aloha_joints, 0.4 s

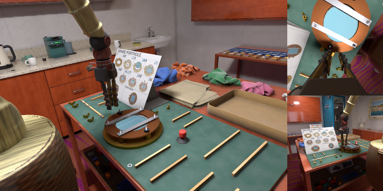R joints -20 1 48 101 -2 30 82, 451 151 114, 0 -2 -100, -87 -49 0, 25. Torso joints 258. Base. Camera 109 -586 487, 53 75 -40, 79 -61 -8
[-0.353, 0.015, 0.835, 1.763, -0.031, 0.526, 1.437, 0.19, 0.258, 0.000, 0.000, 0.000]

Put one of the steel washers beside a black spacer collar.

[-0.522, 0.105, 0.842, 1.690, -0.001, 0.496, 2.021, 0.19, 0.258, 0.000, 0.000, 0.000]
